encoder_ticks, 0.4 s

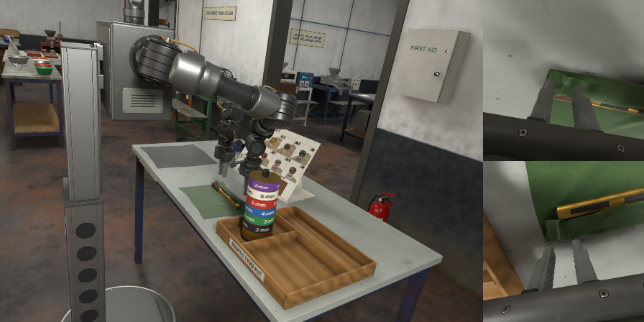R joints 74 13 -111 85 -64 -13 -22, 484 -114 67, 0 0 -100, -6 100 0, 24. L joints 76 12 -115 88 -62 -13 -11, 470 111 68, 0 0 -100, 6 -100 0, 24. Torso joints 884. Base. Camera -175 -1183 654, 47 82 -34, 88 -45 12
2894,2192,782,3010,1319,1901,1802,24,2912,2186,741,3050,1346,1904,1926,24,884,0,0,2048

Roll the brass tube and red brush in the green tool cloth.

2870,2188,772,2986,1341,1889,1784,24,2889,2168,723,3004,1375,1904,1904,24,884,0,0,2048
